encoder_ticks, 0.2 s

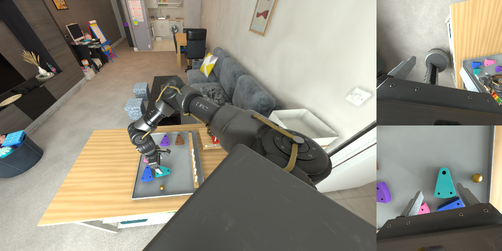R joints 86 15 -126 90 -62 0 -67, 477 -196 74, -10 -14 -98, -80 60 0, 84. L joints 137 40 -125 120 -71 29 -170, 451 301 429, 0 0 -100, 44 -90 0, 110. Torso joints 916. Base. Head -45 45. Camera 109 -55 755, 50 -50 -71, -71 -71 0
3026,2216,615,3077,1340,2043,1285,84,3609,2502,630,3410,1238,2382,116,110,916,0,0,2048,1537,2559

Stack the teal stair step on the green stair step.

3011,2175,611,3042,1341,2039,1218,84,3609,2502,630,3411,1238,2382,117,110,916,0,0,2048,1537,2559
